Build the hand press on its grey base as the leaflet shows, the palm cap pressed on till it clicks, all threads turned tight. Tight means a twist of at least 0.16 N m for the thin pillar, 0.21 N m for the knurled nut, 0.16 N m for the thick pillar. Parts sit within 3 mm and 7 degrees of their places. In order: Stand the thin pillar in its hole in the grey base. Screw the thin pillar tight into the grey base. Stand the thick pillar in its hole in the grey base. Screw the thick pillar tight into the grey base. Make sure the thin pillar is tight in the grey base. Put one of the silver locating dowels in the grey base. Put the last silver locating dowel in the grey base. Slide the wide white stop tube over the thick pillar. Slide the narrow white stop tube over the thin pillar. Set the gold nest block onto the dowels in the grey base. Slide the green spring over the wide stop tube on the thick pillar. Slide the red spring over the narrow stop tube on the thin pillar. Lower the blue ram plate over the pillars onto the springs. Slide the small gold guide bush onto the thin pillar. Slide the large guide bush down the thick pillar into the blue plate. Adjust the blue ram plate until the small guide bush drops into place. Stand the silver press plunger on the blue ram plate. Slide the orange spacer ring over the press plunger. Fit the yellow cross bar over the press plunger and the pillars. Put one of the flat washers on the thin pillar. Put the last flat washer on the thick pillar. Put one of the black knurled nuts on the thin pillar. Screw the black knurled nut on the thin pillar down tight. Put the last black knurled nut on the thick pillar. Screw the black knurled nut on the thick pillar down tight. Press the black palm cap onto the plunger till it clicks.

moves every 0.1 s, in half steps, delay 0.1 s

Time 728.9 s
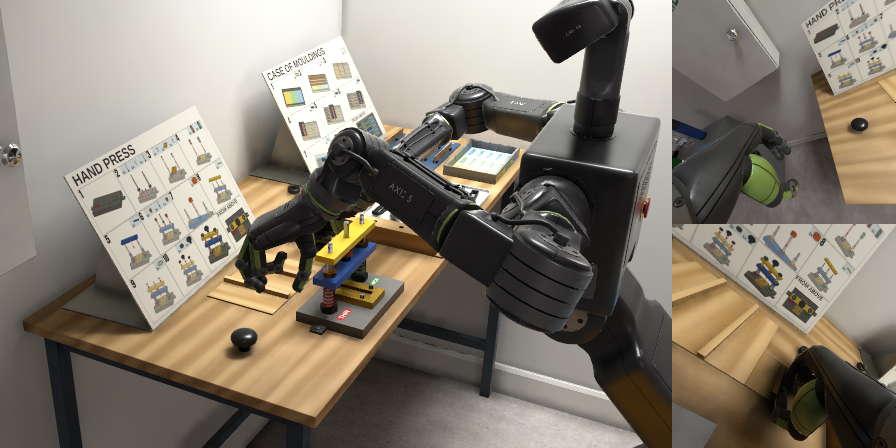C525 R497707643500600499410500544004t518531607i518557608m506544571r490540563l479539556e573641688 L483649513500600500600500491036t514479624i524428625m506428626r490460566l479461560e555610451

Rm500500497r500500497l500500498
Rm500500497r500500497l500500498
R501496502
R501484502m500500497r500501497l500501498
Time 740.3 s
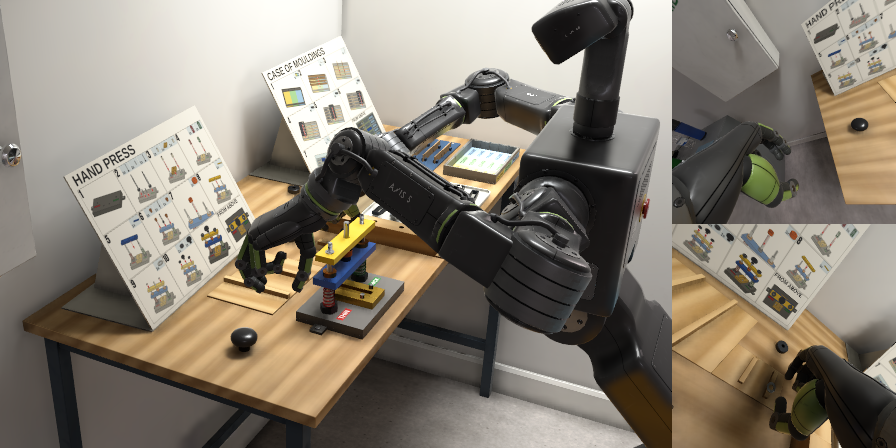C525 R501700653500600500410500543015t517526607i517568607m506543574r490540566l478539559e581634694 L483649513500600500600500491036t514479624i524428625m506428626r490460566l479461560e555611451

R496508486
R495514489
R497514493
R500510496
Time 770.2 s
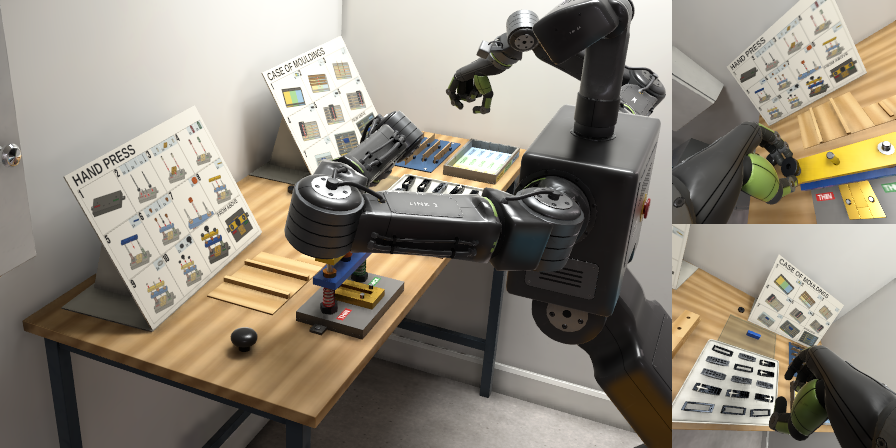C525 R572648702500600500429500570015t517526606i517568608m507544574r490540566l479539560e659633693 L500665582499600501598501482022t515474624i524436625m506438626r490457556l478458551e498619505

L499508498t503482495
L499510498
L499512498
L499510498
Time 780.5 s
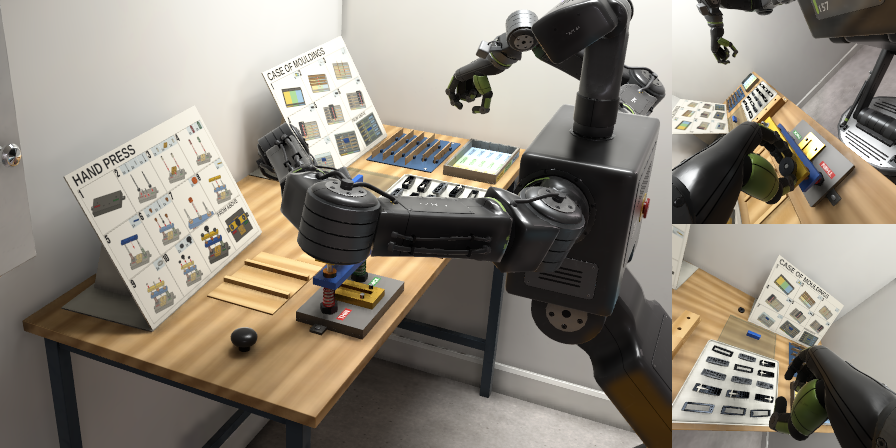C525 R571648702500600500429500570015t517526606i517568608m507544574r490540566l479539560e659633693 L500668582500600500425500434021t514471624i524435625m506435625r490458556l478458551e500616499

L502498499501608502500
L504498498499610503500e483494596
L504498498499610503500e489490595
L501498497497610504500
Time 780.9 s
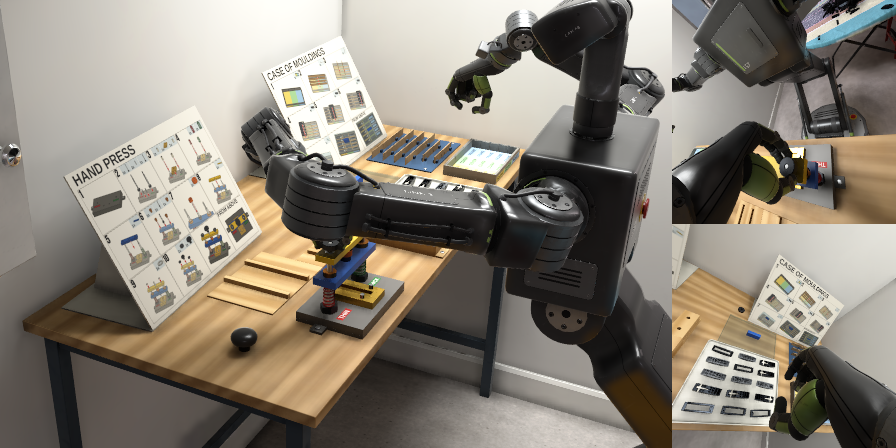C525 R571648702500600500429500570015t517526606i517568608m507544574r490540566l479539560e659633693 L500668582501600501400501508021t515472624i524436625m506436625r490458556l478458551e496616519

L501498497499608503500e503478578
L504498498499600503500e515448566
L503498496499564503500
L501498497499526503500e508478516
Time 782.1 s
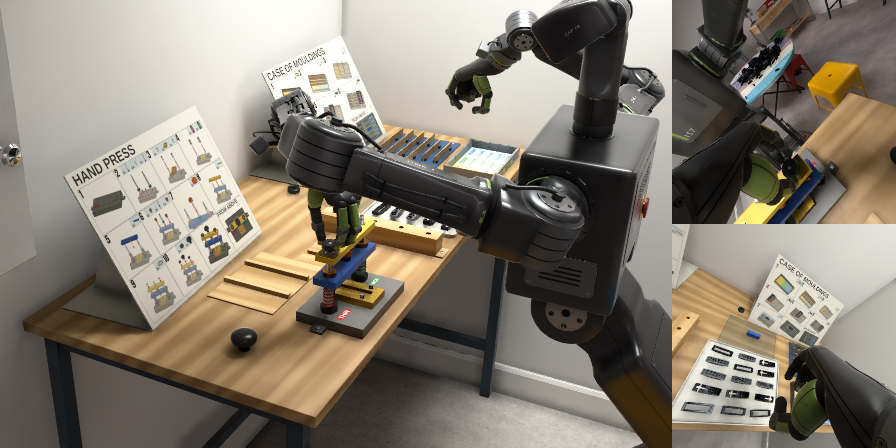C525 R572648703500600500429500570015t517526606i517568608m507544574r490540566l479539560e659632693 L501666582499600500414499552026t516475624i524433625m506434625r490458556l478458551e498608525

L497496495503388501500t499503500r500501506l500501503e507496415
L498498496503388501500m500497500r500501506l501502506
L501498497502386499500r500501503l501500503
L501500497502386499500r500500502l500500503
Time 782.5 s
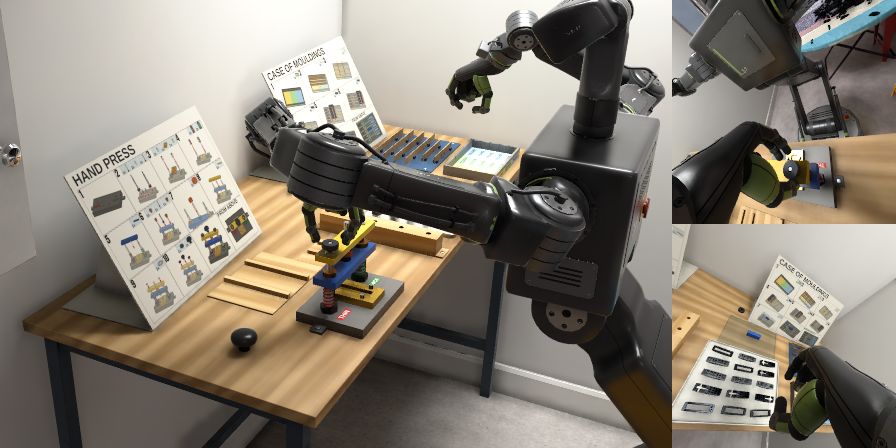C525 R571648702500600500429500570015t517526606i517568608m507544574r490540566l479539560e659632693 L501665582499600500404498472035t515478624i524428625m506429625r490459562l478460556e500608506

L500500496503386501500r500500502l500500502
L500498496503388501500
L501498497503392501500r500500502e545474431
L501500497503404501500r500500502l500500501e540472448
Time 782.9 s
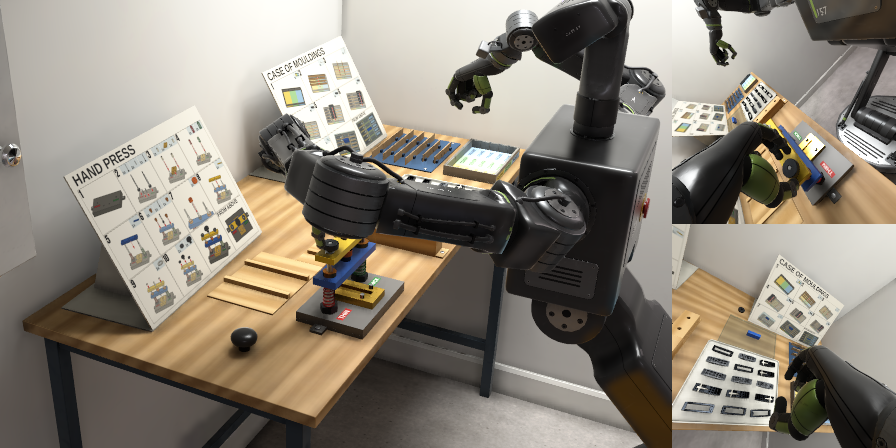C525 R572648702500600500429500570015t517526606i517568608m507544574r490540566l479539560e659633693 L501665582499600499455498411035t515478624i524428625m506428625r490460564l478460558e508605489

L502498499503416501500
L502498499503428501500e522478481
L502498499503436501500l501501501e510496489
L502500499503442501500e501508493
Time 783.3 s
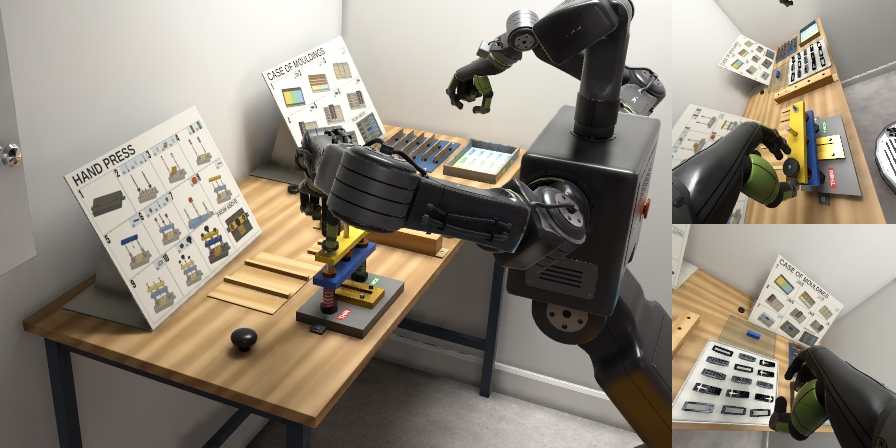C525 R572648702500600500429500570015t517526606i517568608m507544574r490540566l479539560e659633693 L501665582499600499513499401035t515478624i524428625m506428625r490460566l478460559e513601484

L501498497502446499500
L499498498502446499500
L500498500500442500500
L500500500500432500500
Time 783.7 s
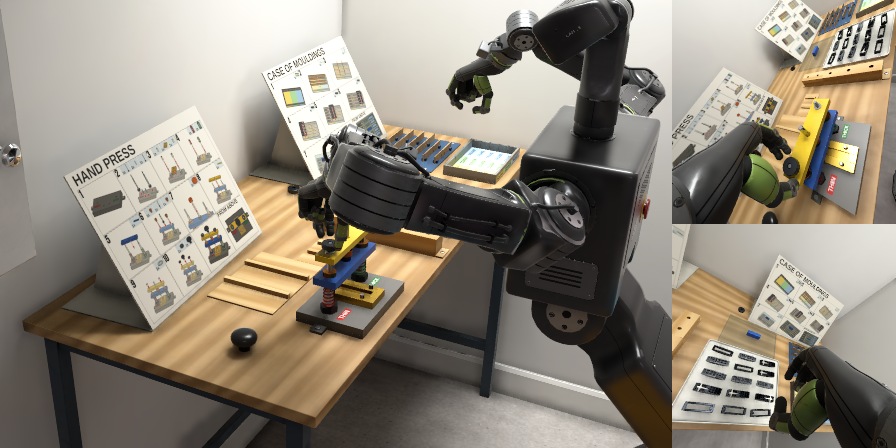C525 R572648702500600500429500570015t517526606i517568608m507544574r490540566l479539560e659633693 L501665582499600500551501414035t515478624i524428625m506428625r490460566l479461560e512598486

L500500500500420500500
L500500500503406501500
L500500500503396501500
L500498500502390499500e493450622
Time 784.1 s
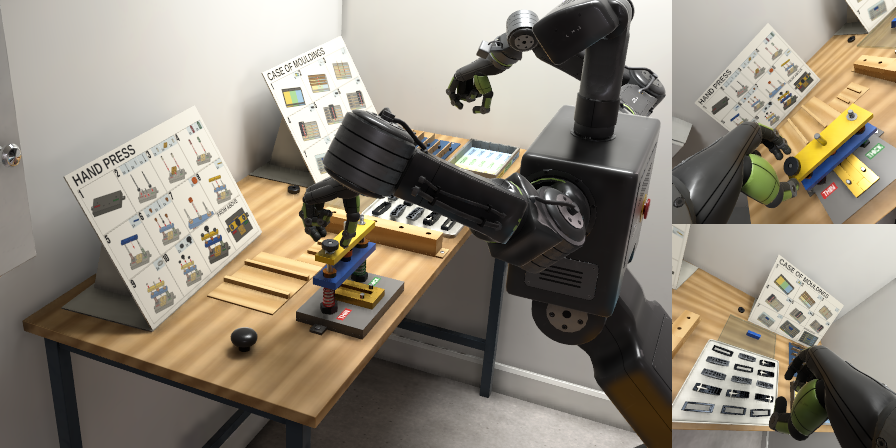C525 R572648702500600500429500570015t517526606i517568608m507544574r490540566l479539560e659633693 L501665582499600500591501459035t515478624i524428625m506428625r490460566l479461560e510590503

L500500500502388499500
L499508498502388499500e503478620
L500520496500392500500e501496606
L500516496499428498500
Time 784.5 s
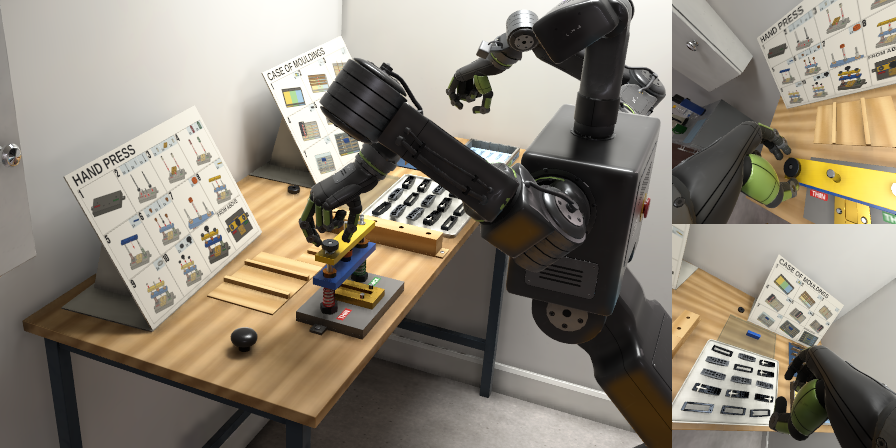C525 R572648702500600500429500570015t517526606i517568608m507544574r490540566l479539560e659633693 L501667582498600501592501539035t515478624i524428625m506428625r490460566l479461560e510585527

L501506497499472498500
hold
L501498497500500500500
hold
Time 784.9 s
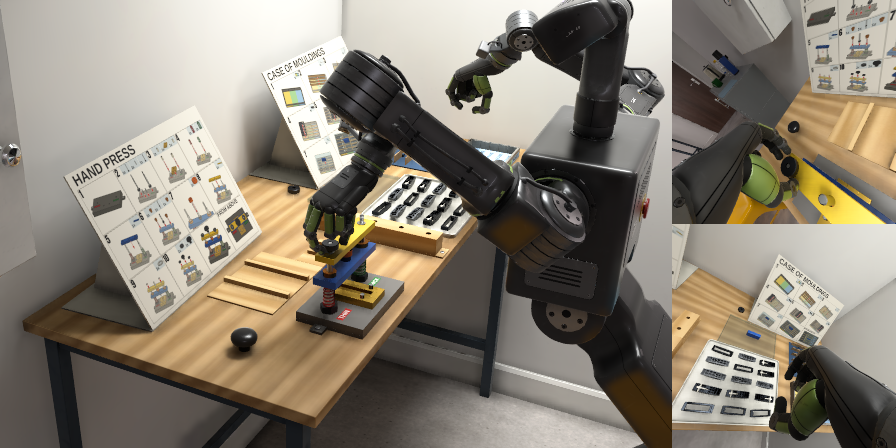C525 R572648702500600500429500570015t517526606i517568608m507544574r490540566l479539560e658633694 L501668582499600500581501558035t515478624i524428625m506428625r490460566l479461560e509585530

hold
L500500500501502497500t500496500i500505500m500504500
L499500503
L498500501501504497500t500496500i500505500m500504500
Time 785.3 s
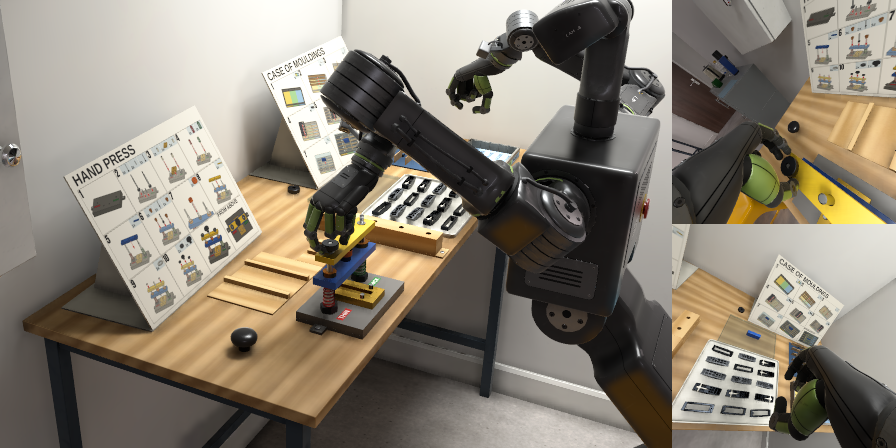C525 R572648702500600500429500570015t517526606i517568608m507544574r490540566l479539560e659633694 L501668582500600500582500558031t515477624i524430625m506430625r490460566l479461560e509585530

L500500500502508499500t500497500i500505500m500504500
L501498497500514500500t500497500i500505500m500504500
L501498497500526500500t500497500i499500500m500499500
L501498497500558500500i499503499m500501499
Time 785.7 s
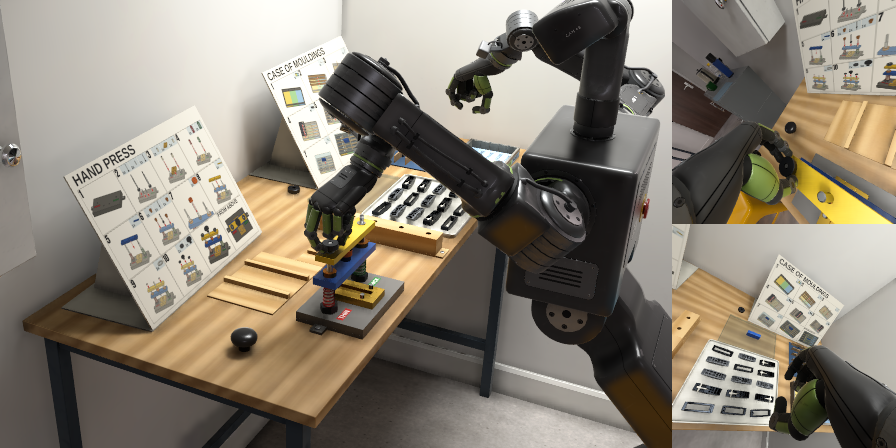C525 R572648702500600500429500570015t517526606i517568608m507544574r490540566l479539560e659633694 L500668582500600500586500551025t515474624i524434626m506433625r490460566l479461560e509586528

L501498497500590500500t500489497i499507498m500505498r500500498l500499498e499506421
L501498497500606500500t501481494i499512496m500510496r500500497l500500497
L502498495501608502500t501479493i498512496m500511496l501500497e501530385
L500498496501606502500t501479493i498512496r500500497l501500497
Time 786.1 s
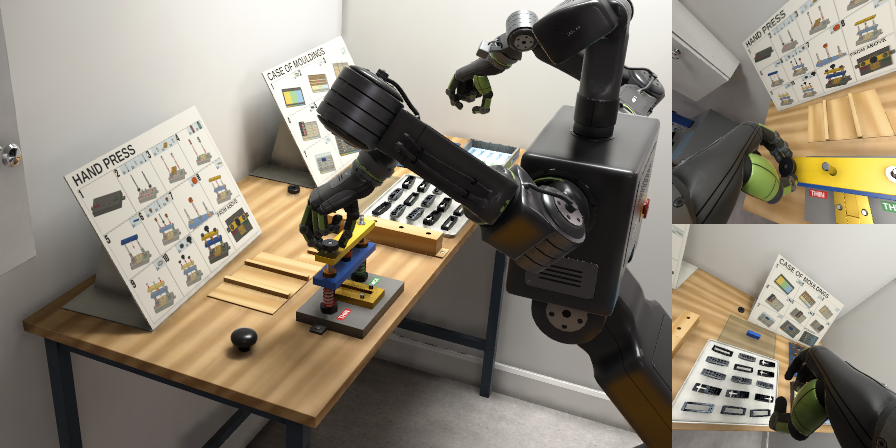C525 R572648702500600500429500570015t517526606i517568608m507544574r490540566l479539560e659633694 L501668583501600500599499488022t516472624i524435625m506434624r490460564l479461558e508589508

L501498497500602500500r500500497e511546391
L501498497500592500500t499480494l500500498
L499498498502584499500i498511497r500500497l500500498
L498498496502576499500e506550446
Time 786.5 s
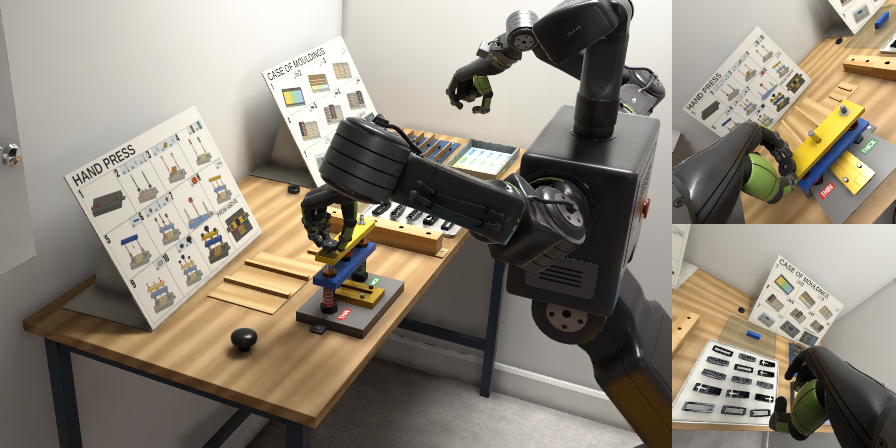C525 R572648702500600500429500570015t517526606i517568608m507544574r490540566l479539560e659633693 L501668583500600499567499426021t516471624i524436625m506434624r491460561l479461555e511599489

L498498496502568499500t500480493r500499497l500499498
L498498496502564499500
L497498499502560499500
L497498499502544499500r499499498l500499499
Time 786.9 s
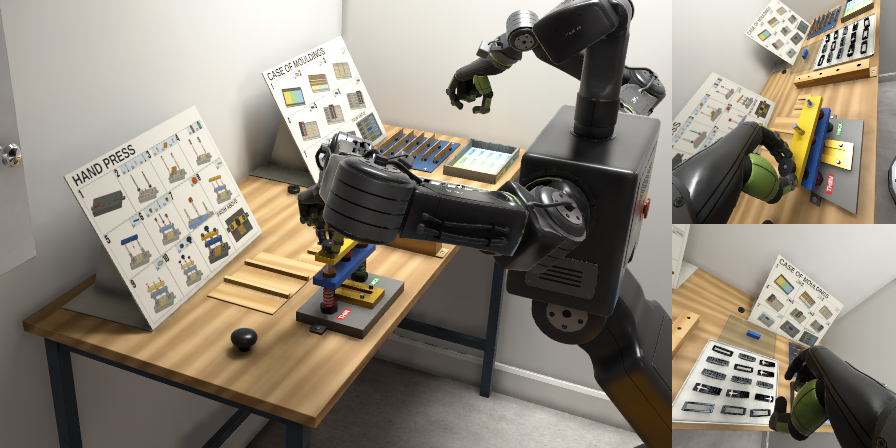C525 R572648702500600500429500570015t517526606i517568608m507544574r490540566l479539560e659633693 L501668582500600500523500403021t516471624i524436625m506434625r491459558l479460553e510607484

L497498499502530499500
L497498499500524500500
L499498498500522500500t500479493r500498499l500499499
L499498498500522500500
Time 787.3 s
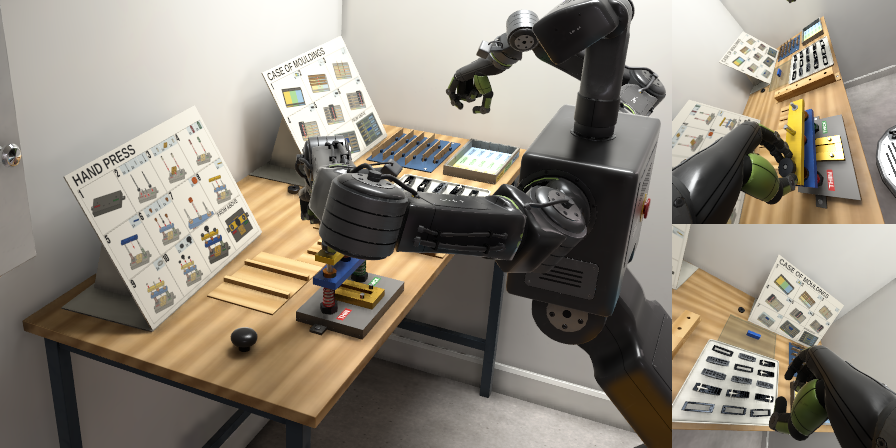C525 R572648702500600500429500570015t517526606i517568608m507544574r490540566l479539560e659633693 L501668582500600500500500400021t516472624i524436625m506434624r490458556l478459552e509610484

L497498499500526500500
L497498499500548500500t499483495i499509498m500509498
L497498499500574500500t499480494i499510497m500510497e475518536
L497498499500592500500t500479493
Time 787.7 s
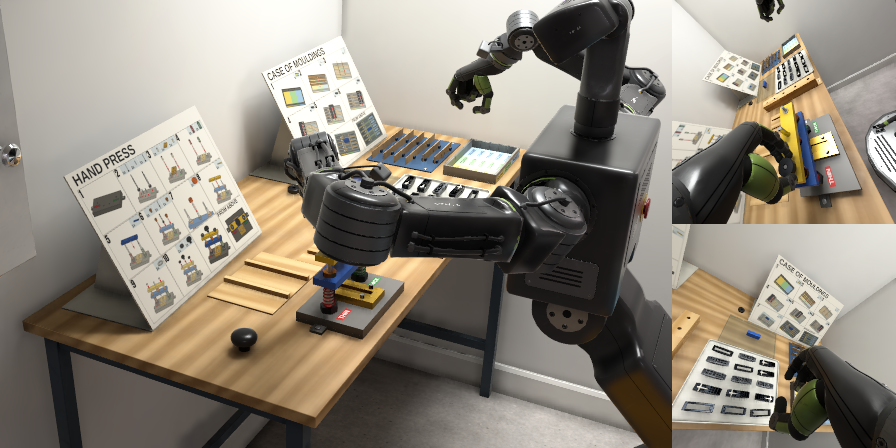C525 R572648702500600500429500570015t517526606i517568608m507544574r490540566l479539560e659633693 L501668582500600500471500404022t516472624i524436625m506434625r490457556l478458551e506613488

L498498501500604500500m500511496
L500498500500608500500e462512588
L501498502500610500500
L501498502498610501500e472506601
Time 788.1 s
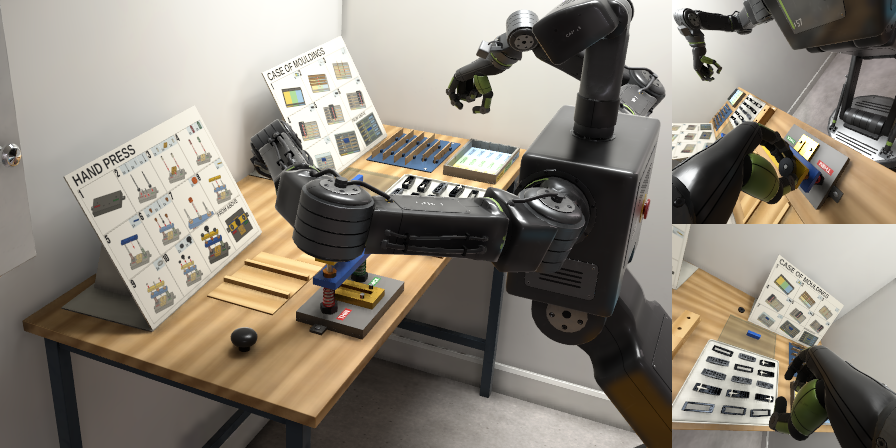C525 R572648702500600500429500570015t517526606i517568608m507544574r490540566l479539560e659633693 L500668582499600501413500450021t516472624i525436625m506434625r490457556l478458551e498617504

L501498502498610501500e481496601
L503498501498610501500e490486597
L503498501498608501500
L503498501498608501500e507468581
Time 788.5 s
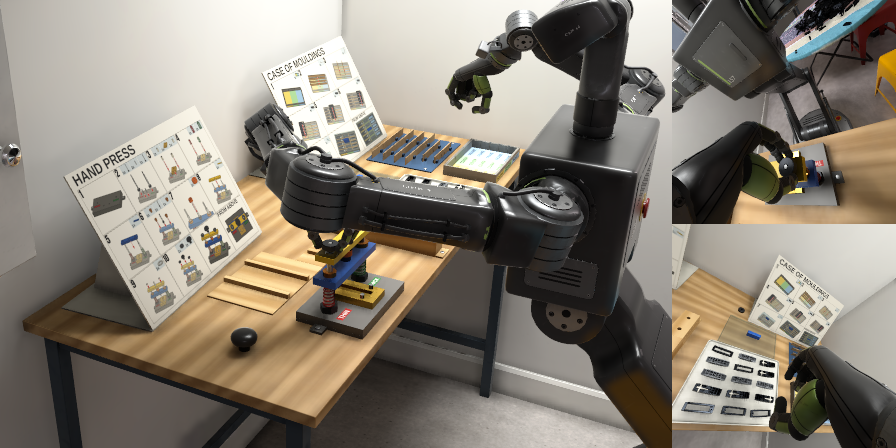C525 R571648702500600500429500570015t517526606i517568608m507544574r490540566l479539560e659632693 L500669582500600501404500528021t516472624i525437625m506435625r490457556l478458551e496616523

L503498501498602501500e515450570
L504498500497566504500
hold
L504498498500504500500
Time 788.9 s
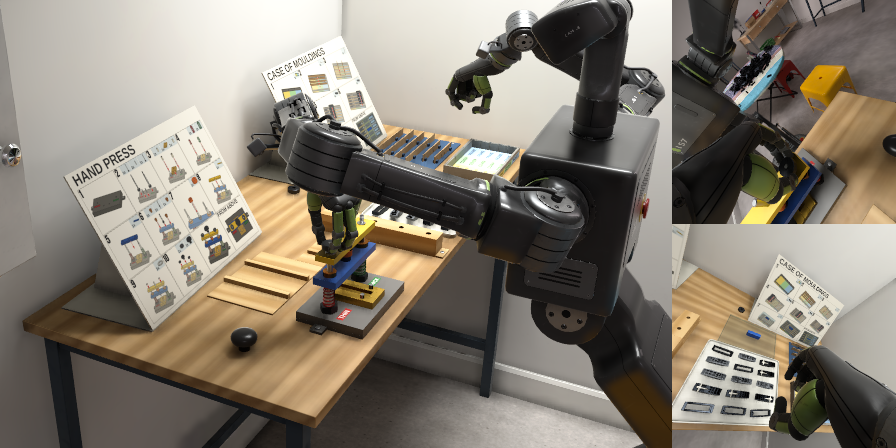C525 R572648702500600500429500570015t517526606i517568608m507544574r490540566l479539560e659633693 L500669582500600500435500576021t517472624i525436625m506435625r490457556l478458551e497610532

hold
hold
L506492499498488501500t498484495i498507498m499508497e503490501
L508488498499472503500t499495499i499503499m500503499
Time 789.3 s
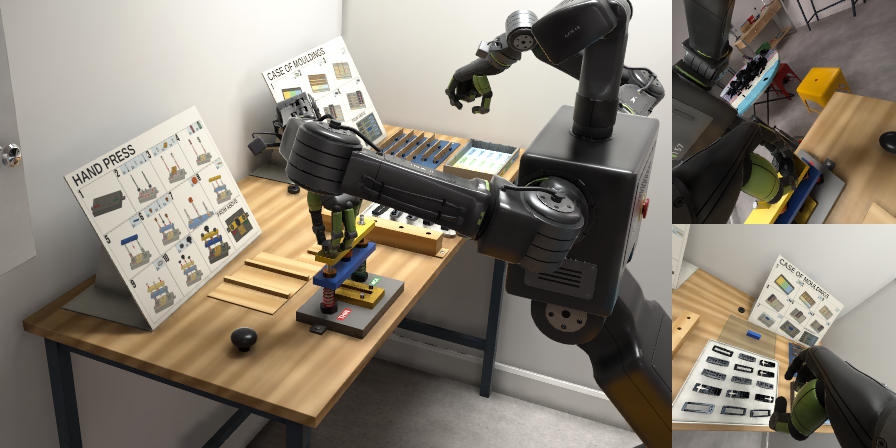C525 R571648702500600500429500570015t517526606i517568608m507544574r490540566l479539560e659633693 L500669582501600500435500576021t517472624i525436625m506435625r490457556l478458551e498609532

L508484498499438503500t500501500i500499500m500499500
L508480498501406502500t500503500i500497500m500497500e500494447
L505484497500390500500t500504500i500495500m500494500e504492428
L500494496502386499500i500493500r500502504l500502504e507494415
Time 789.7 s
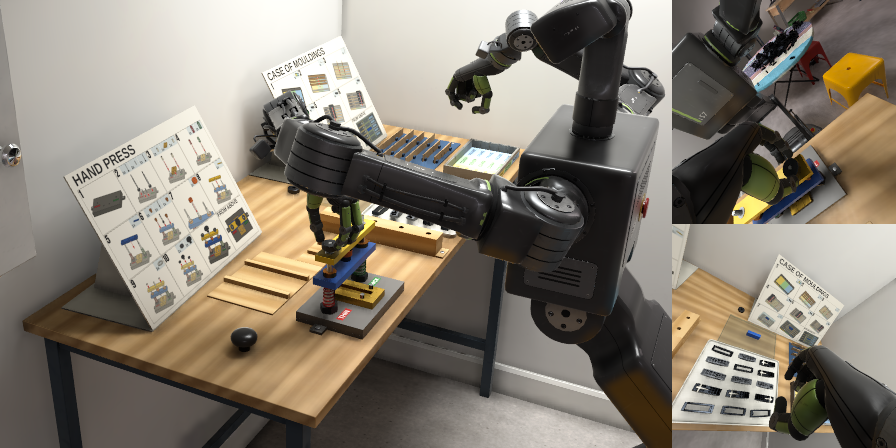C525 R572648702500600500429500570015t517526606i517568608m507544574r490540566l479539560e659633693 L501666583499600500406499533026t516475624i525434625m506433625r490457556l478458551e498608522

L498498496502386499500t499503500l500501503
L500498496502386499500i499497500r500502507l501502506
L502500495502386499500r500500504l500500503
L500500496502388499500i499500500r500500504l500500503
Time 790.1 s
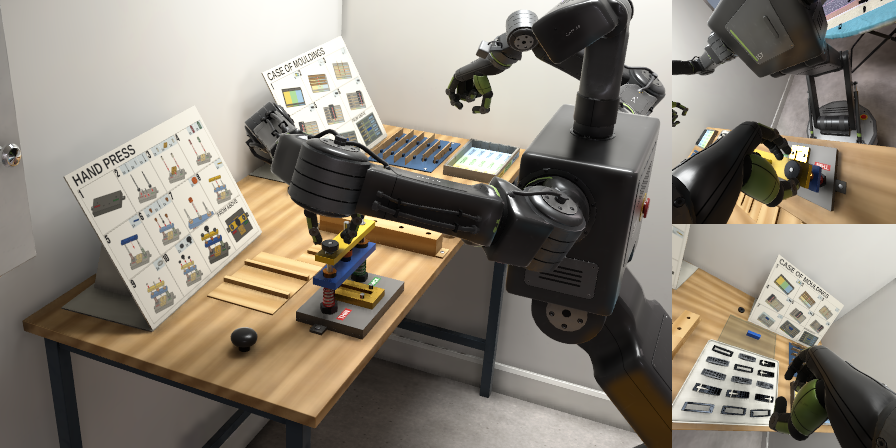C525 R571648702500600500429500570015t517526606i517568608m507544574r490540566l479539560e659632693 L501666582499600500412499453035t516478624i524428625m506429625r490459561l478460556e501608501

L501498497500390500500r500500502l500500502
L504498498502392499500r500500502e544470433
L504498498503404501500r500500502e540470448
L501498497503416501500l501500501
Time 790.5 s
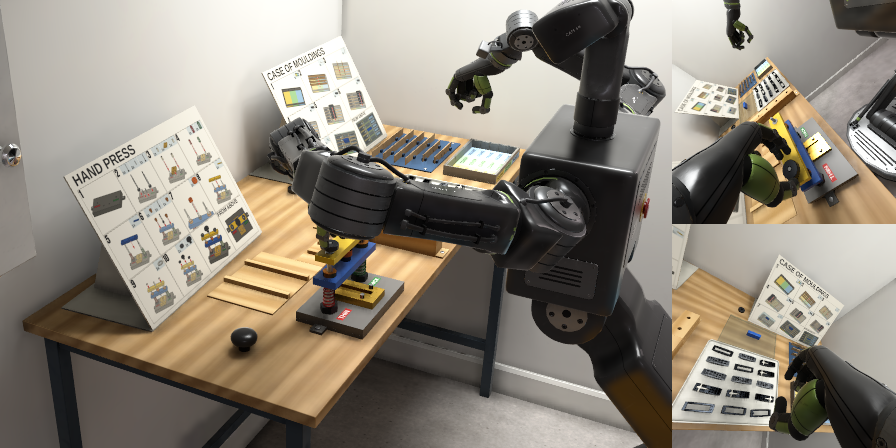C525 R572648702500600500429500570015t517526606i517568608m507544574r490540566l479539560e659632693 L501666582499600499472499404035t516478624i523428625m506429625r490459564l478460558e510603487

L501498497502428499500r500501501e522480481
L502498499502438499500l500501501e510496489
L502500499500444500500l500501501e500506496
L499500498500446500500
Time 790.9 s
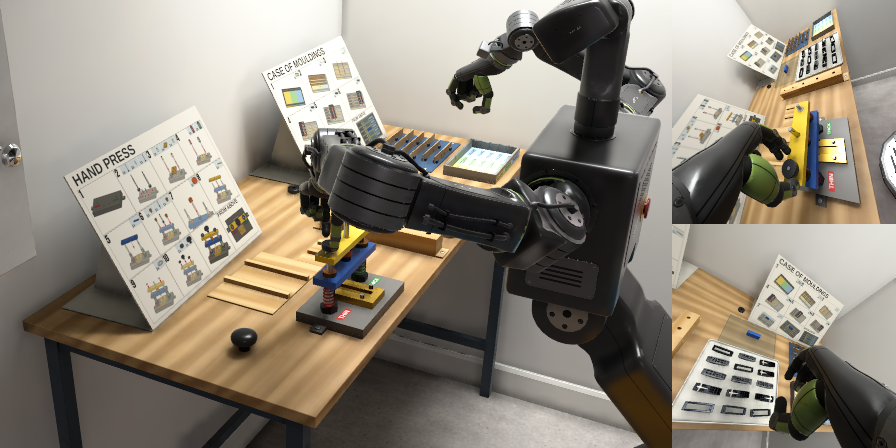C525 R572648702500600500429500570015t517526606i517568608m507544574r490540566l479539560e659633693 L502666582500600500522500402035t516478624i523428625m506429625r490460566l479461559e512601484

L499500498500444500500
L502498499501442502500
L502498499501432502500
L500498500502420499500
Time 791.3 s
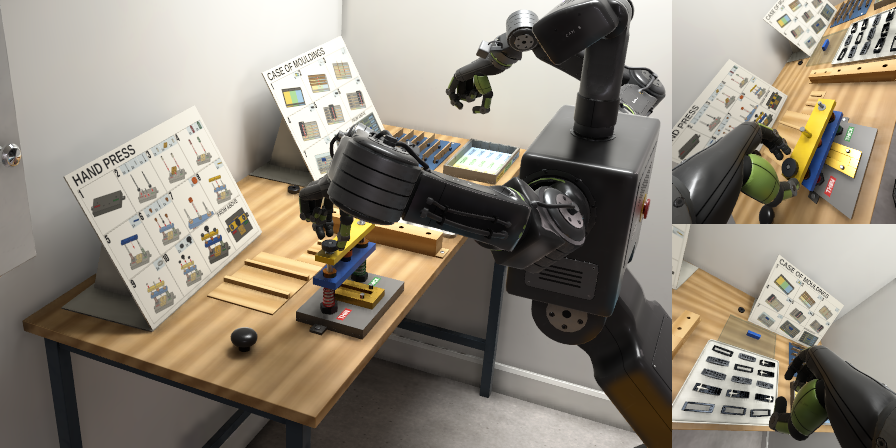C525 R572648702500600500429500570015t517526606i517568608m507544574r490540566l479539560e659633693 L502666582499600499560500420035t516478624i523428625m506429625r490460566l479461560e512596489

L498498501502406499500
L498500501502396499500
L500500500500390500500e496450623
L499502498500388500500
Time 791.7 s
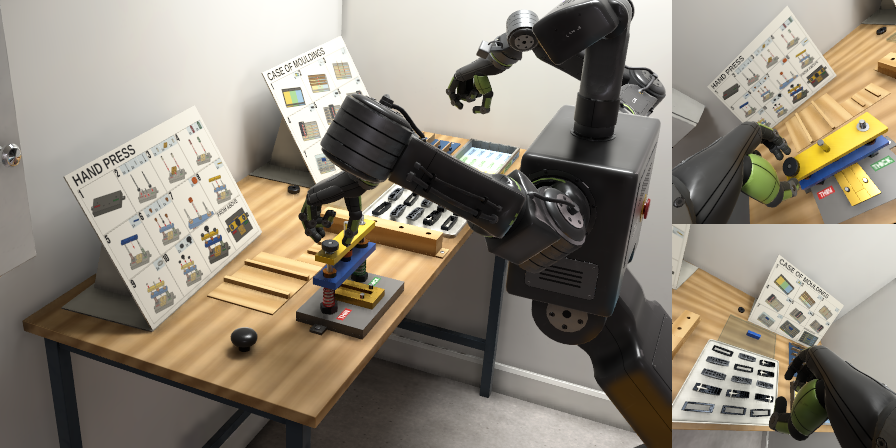C525 R572648702500600500429500570015t517526606i517568608m507544574r490540566l479539560e659633693 L501666582500600500597500478035t516478624i523428625m506429625r490460566l479461560e510587510

L499508498500386500500e503476620
L501518497500392500500e499494606
L501516497500428500500e498504567
hold
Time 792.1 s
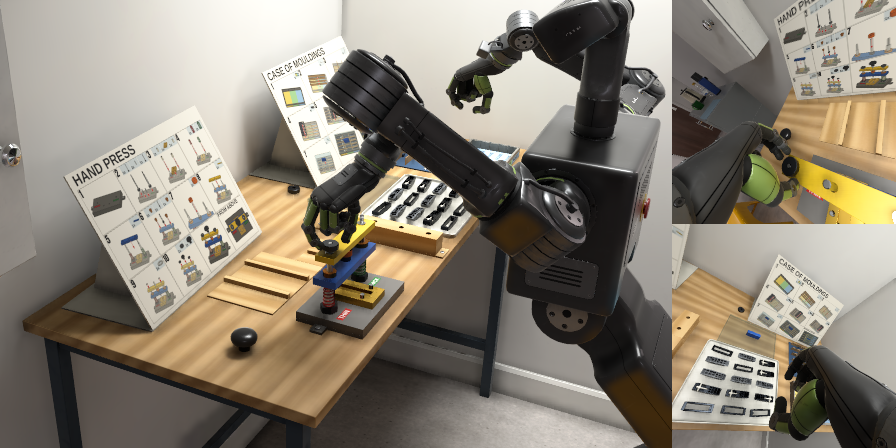C525 R572648702500600500429500570015t517526606i517568608m507544574r490540566l479539560e659633693 L501668582499600500585501553035t516478624i523428625m506429625r490460566l479461560e510584530

hold
hold
hold
hold
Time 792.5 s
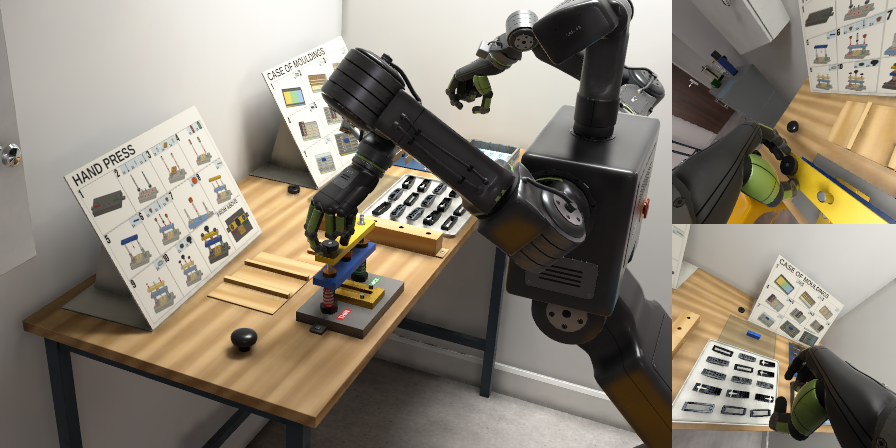C525 R572648702500600500429500570015t517526606i517568608m507544574r490540566l479539560e659633694 L501669582499600500582501557035t516478624i523428625m506429625r490460566l479461560e510585531

hold
hold
L499498498501500497500t499495500i500505500m500505500
L497498499501502497500
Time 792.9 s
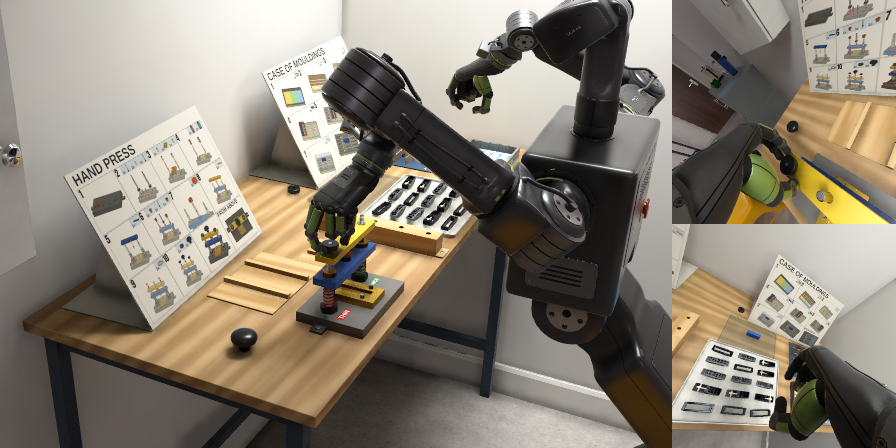C525 R572648702500600500429500570015t517526606i517568608m507544574r490540566l479539560e659633694 L501669582499600500582501557035t516478624i523428625m506429625r490460566l479461560e510585531

L497498499501504497500i500505500m500505500
L499498498500506500500t500496500i500501500m500502500
L500498500500514500500t500496500i500499500m500499500
L500498500500528500500t500501500i500501500m500501500
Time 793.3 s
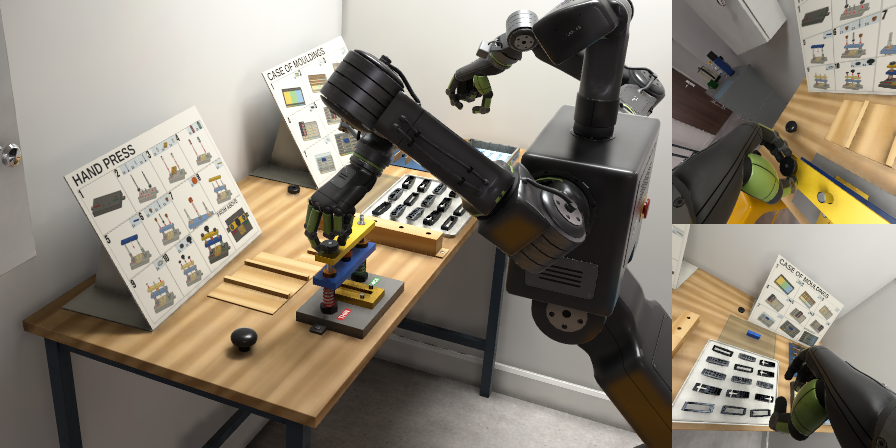C525 R572648702500600500429500570015t517526606i517568608m507544574r490540566l479539560e659633694 L501668583500600500584500554025t515473624i524432626m506433626r490460566l479461560e509585529

L499500498500558500500t501493498i500506499m500505498r500500499l500500499
L501500497500590500500t501486496i499510498m500510497r500500497l501500497e499506421
L501498497502604499500t501483495
L501498497503608501500r500500497l501499497e501530385
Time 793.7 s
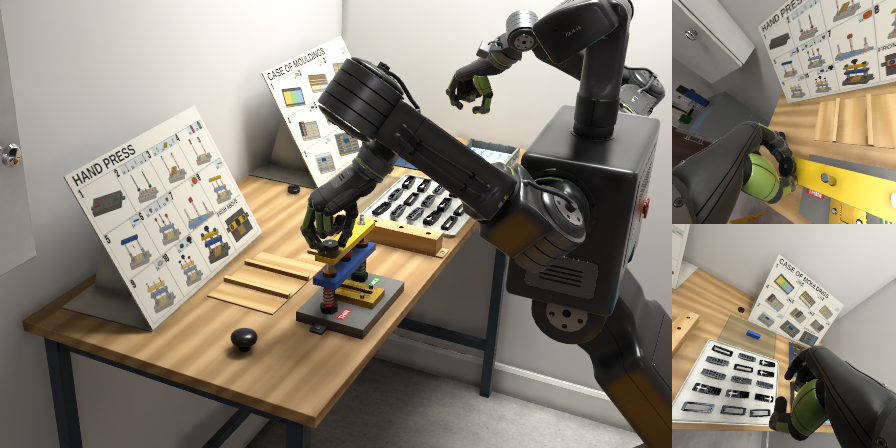C525 R572648702500600500429500570015t517526606i517568608m507544574r490540566l479539560e658633694 L501669583501600499600499507023t516472624i524434625m506433625r490460564l479461558e509587514

L501498497501606502500t501482495i499508498m500509497r500500497l501499497
L501498497501600502500t501480493i499509497m500510496
L501498497500592500500t501479493m499511496r500500497l500500498
L499498498500584500500t500483495i499507498m499509497r500500497l500500498e506556429
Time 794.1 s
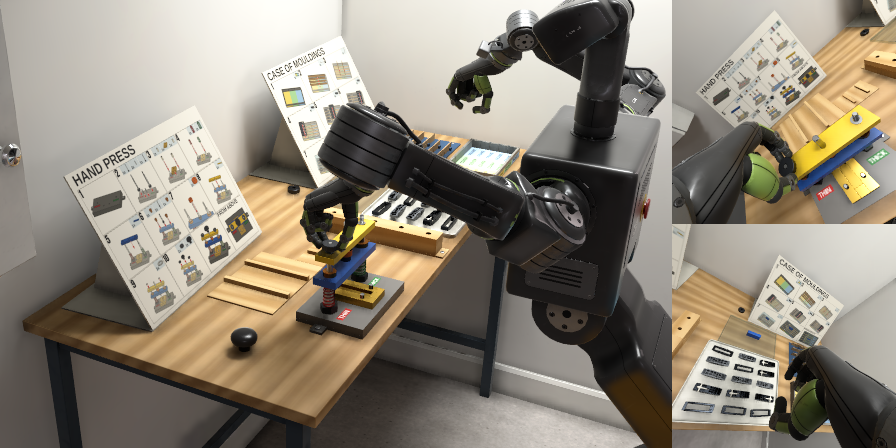C525 R572648702500600500429500570015t517526606i517568608m507544574r490540566l479539560e659633693 L501668583501600500577499436022t516471624i524435625m506434625r490460561l479460555e510597492

L499498498500574500500t500481494i498508498m500511496l500500498
L499498498502568499500t500483494i498507498m500509496r500499498l500499498
L499498498502564499500t500481494i498508498m500510496
L497498499500562500500t499486496i499505498m500508497r499499498l500499499
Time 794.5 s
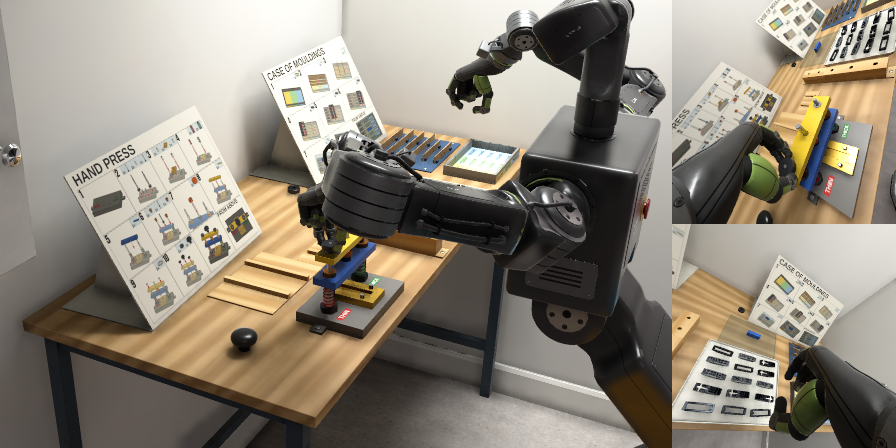C525 R572648702500600500429500570015t517526606i517568608m507544574r490540566l479539560e659633693 L501668582501600500534500406022t516471624i523435625m506434625r491460558l479460552e511605484

L498498501501564502500t500484495i499506498r499499499l500499499
L500498500501564502500t500481494i499507498m500509497
L500498500502552499500t500478493i499508498m500510496r500498499e487518510
L498498501500538500500
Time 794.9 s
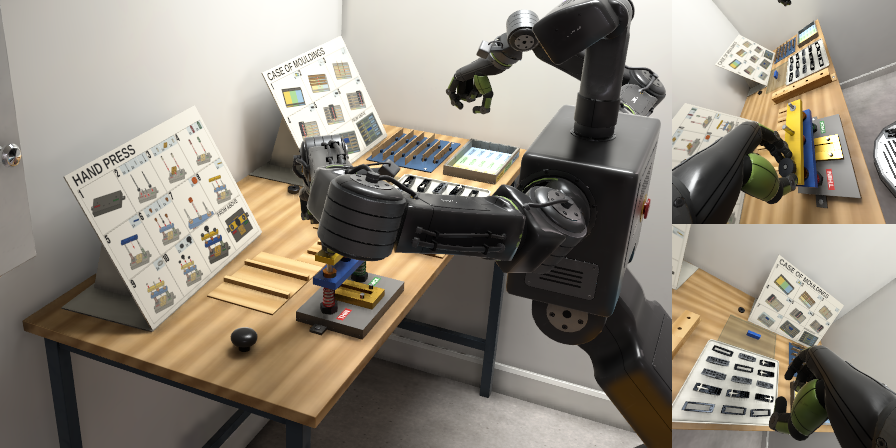C525 R572648702500600500429500570015t517526606i517568608m507544574r490540566l479539560e659633693 L501669582500600500490500401022t516472624i523435625m506434625r490459557l478459551e508611485

L500498500500530500500
L500498500500530500500t499479493
L500498500500530500500
L501498502498534501500
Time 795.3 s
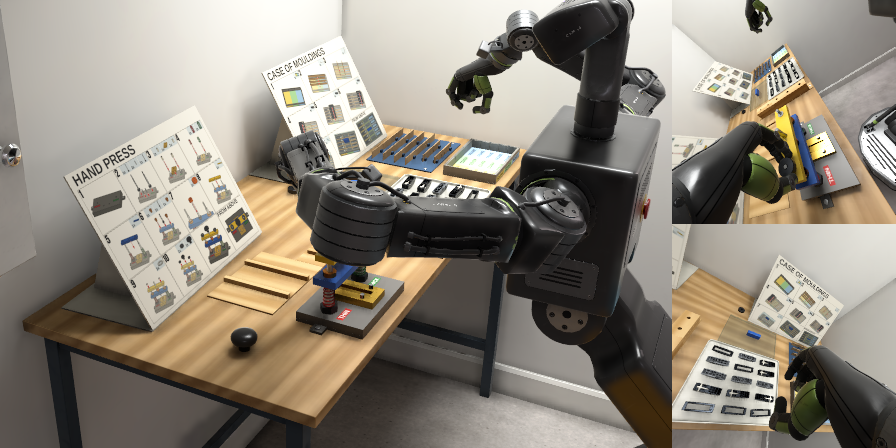C525 R572648702500600500429500570015t517526606i517568608m507544574r490540566l479539560e659633693 L501669582501600500467501405021t516471624i524436625m506434625r490457556l478459551e506613487

L500498500499562503500
L498498501501592502500e467512566
L499498503500606500500
L501498502498610501500
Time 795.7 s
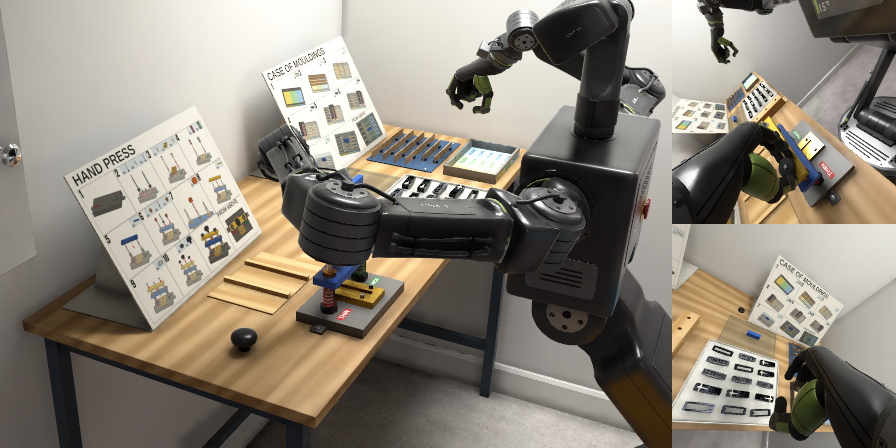C525 R572648702500600500429500570015t517526606i517568608m507544574r490540566l479539560e659633693 L500669582500600501426501433021t516471624i524435625m506434625r490457556l478459551e500616499

L501498502498610501500e474502600
L504498503500610500500e483490601
L504498503499610503500e490488597
L504498503499610503500t497479493e496492590
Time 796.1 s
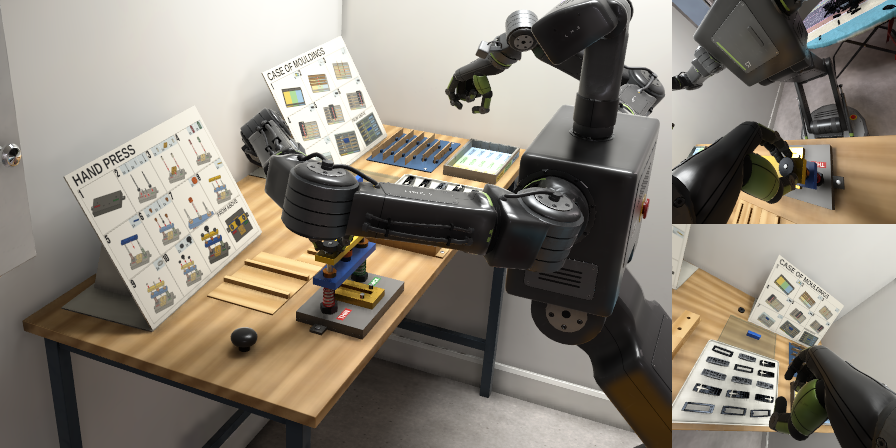C525 R571648702500600500429500570015t517526606i517568608m507544574r490540566l479539560e659633693 L500669582501600501400501507021t517471624i524435625m506434625r490457556l478459551e496616519

L504498503498610501500e503480582
L505498502498604501500e513454571
L505498502497566504500
L504498500497526504500e507480521
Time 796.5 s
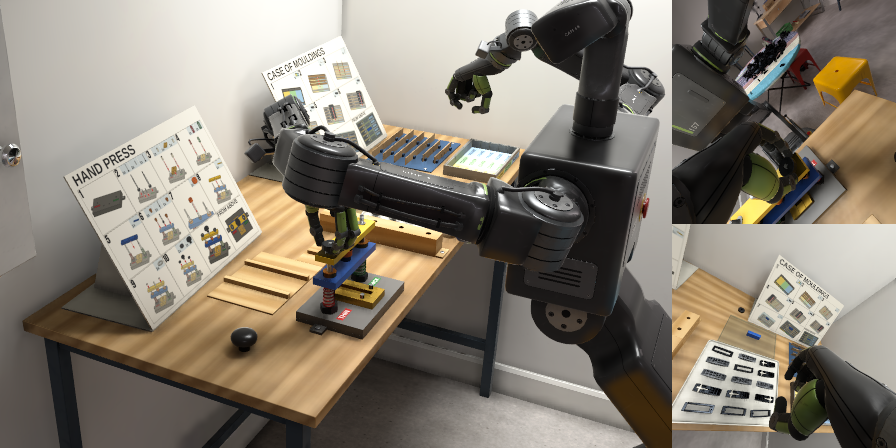C525 R571648702500600500429500570015t517526606i517568608m507544574r490540566l479539560e659632693 L500669582501600501431500572022t517471624i524435625m506434625r490457556l478459551e497610532

L504498500498506501500
hold
L506496499t497485495i499507498m500508497
L509492500499490503500t499495498i500502499m500503499
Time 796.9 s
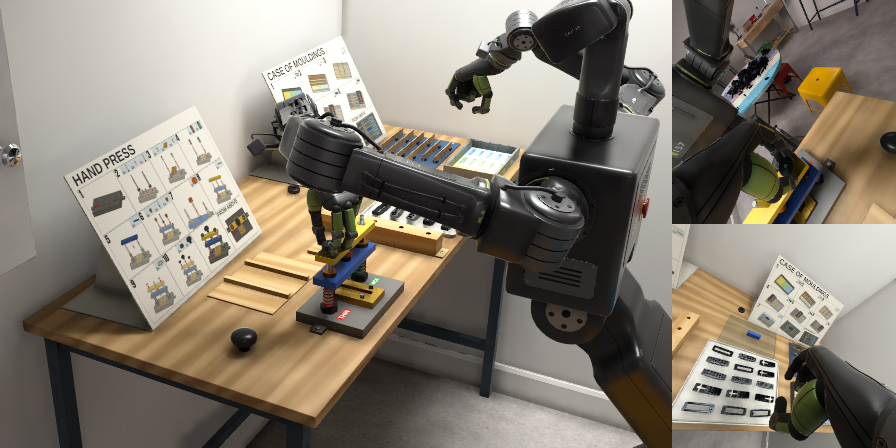C525 R571648702500600500429500570015t517526606i517568608m507544574r490540566l479539560e659633693 L500669582501600500435501576022t517471624i524435625m506434625r490457556l478459551e498609532

L509486500499472503500t500501500i500499500m500499500
L509482500499438503500t500503500i500497500m500497500e501492473
L505482497499408503500t499504500i499495500m500494500e501492449
L502490495500392500500t499505500i499495500r500500503l500500503e502496428
